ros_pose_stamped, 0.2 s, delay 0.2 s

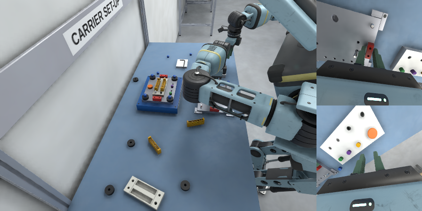R 450 -307 76, 1 0 -100, 0 -100 0, 25. L 434 -64 31, 0 0 -100, 40 -92 0, 22. Base. Camera 195 707 670, 46 -53 -71, -81 -58 -9
right_pose: {position: {x: 0.4502, y: -0.3070, z: 0.0765}, orientation: {x: 1.000, y: -0.001, z: 0.003, w: 0.001}}
right_gripper: {position: 0.0254}
left_pose: {position: {x: 0.4335, y: -0.0638, z: 0.0306}, orientation: {x: -0.979, y: -0.204, z: -0.002, w: 0.001}}
left_gripper: {position: 0.0216}
base: {forward: 0.0000, left: 0.0000, turn_left: 0.000}

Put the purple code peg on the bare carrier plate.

right_pose: {position: {x: 0.4502, y: -0.3070, z: 0.0764}, orientation: {x: 1.000, y: -0.001, z: 0.003, w: 0.001}}
left_pose: {position: {x: 0.4335, y: -0.0639, z: 0.0328}, orientation: {x: -0.979, y: -0.204, z: -0.001, w: 0.001}}
left_gripper: {position: 0.0298}
